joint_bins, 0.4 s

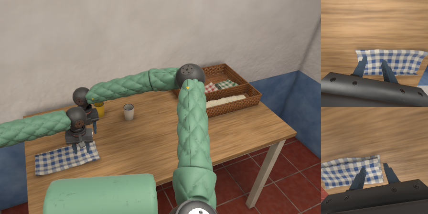R joints 114 33 -122 98 -67 71 58, 795 -137 81, -8 3 -100, -7 -100 -2, 50. L joints 101 22 -100 108 93 -82 67, 685 -73 91, 6 1 -100, 32 95 3, 42. Torso joints 537. Base. Camera -189 37 1019, 67 -40 -63, -48 -87 4

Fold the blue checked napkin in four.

127 127 123 130 123 120 142 117 125 114 123 124 122 132 164 98 128 128 128 128
